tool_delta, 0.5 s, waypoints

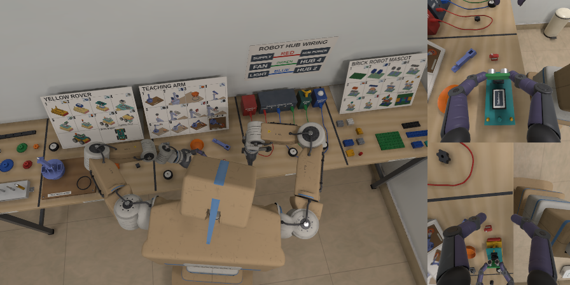R 169 1312 520, 1 100 0, 1 0 -100, 45, tips 0 -31 146, 0 31 146. L -35 1341 525, 76 64 10, 13 0 -99, 37, tips 0 25 145, 0 -28 146. Base. Camera 1437, 0 91 42, 100 -1 0

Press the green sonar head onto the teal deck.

R500500500500500500501i500500500 L497499502500500500485t500466482i500551470 B500500500
